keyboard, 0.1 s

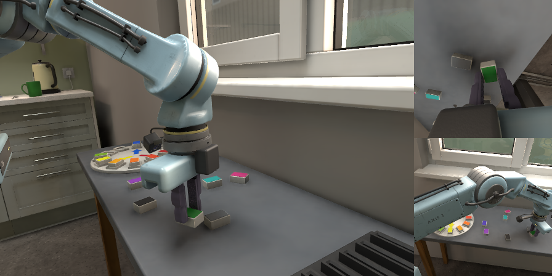R -35 198 390, 0 100 0, -54 0 -84, 23. Camera 245, -2 24 97, 100 7 0

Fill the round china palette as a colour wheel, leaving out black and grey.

> a8 r5 w14 q1 x4
